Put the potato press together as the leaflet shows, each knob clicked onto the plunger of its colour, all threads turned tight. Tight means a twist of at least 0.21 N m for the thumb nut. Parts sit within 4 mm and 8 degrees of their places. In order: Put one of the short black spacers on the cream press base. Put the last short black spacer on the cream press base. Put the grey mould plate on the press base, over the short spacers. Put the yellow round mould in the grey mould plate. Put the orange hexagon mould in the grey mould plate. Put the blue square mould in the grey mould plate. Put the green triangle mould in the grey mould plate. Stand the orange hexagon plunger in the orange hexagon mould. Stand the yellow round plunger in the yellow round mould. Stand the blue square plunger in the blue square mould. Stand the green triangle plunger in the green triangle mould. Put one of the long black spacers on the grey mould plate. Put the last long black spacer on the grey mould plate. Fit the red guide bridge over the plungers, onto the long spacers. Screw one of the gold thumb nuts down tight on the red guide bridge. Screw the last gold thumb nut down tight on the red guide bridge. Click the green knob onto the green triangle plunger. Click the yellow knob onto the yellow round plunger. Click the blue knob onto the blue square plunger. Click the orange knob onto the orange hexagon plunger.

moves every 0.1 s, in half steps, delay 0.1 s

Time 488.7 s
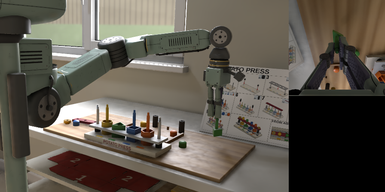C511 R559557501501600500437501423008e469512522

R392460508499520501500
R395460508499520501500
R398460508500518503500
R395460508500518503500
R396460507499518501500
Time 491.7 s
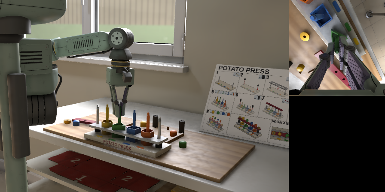C511 R483563507499600499408499461008e398521528

hold
hold
R500500500500500500511
hold
hold
hold
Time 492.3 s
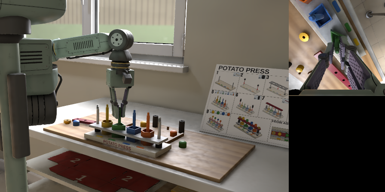C511 R483564507499600499408499461016e398522528

R500488500
R500468500
R504450502
R510442505500498500500
R526452514500492500518
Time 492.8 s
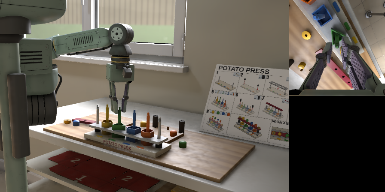C511 R483558507499600500408499461020e399519528

R550476525500484500500
R573496537500480500500
R588512545500476500500
R591520548501474499500
R592522549501474499500
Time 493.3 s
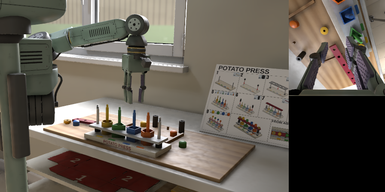C511 R498552515499600499415498448038e412512529

R595522549501472499500
R595524549503472497500
R592524549503474497500
R593524551503474497500
R589524546503474497500
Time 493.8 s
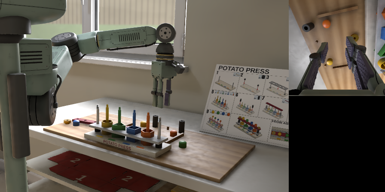C511 R523558528499600499430498428038e435512531

R579522540503478497500
R555526529501484499500
R530536516
R512534508501496499500
R503516503
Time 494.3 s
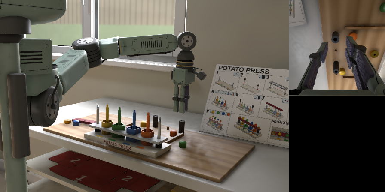C511 R541565537499600499443499418038e452516530

hold
hold
R500516500
R499532499
R499542499
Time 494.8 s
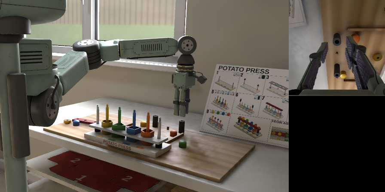C511 R541568537500600500444500417038e451518531

R500544500
R500538500501500499500
R500530500
R500514500
hold
